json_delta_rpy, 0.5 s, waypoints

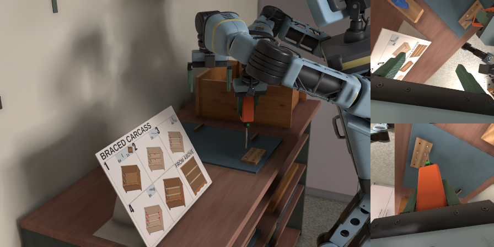R 413 -33 216, 10 -32 -94, 95 32 0, 42. L 524 117 335, -1 0 -100, -98 -19 1, 110. Base. Camera 318 1486 750, 19 -91 -36, -98 -20 -2

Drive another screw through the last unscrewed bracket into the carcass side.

{"right": {"position": {"x": -2.6, "y": -19.7, "z": -12.9}, "rotation": {"roll": 7.5, "pitch": -0.6, "yaw": 0.0}, "grip": 0.29}, "left": {"position": {"x": -0.2, "y": 0.0, "z": 0.0}}, "base": {"forward": 0.1, "left": -0.2, "turn_left": 0.0}}
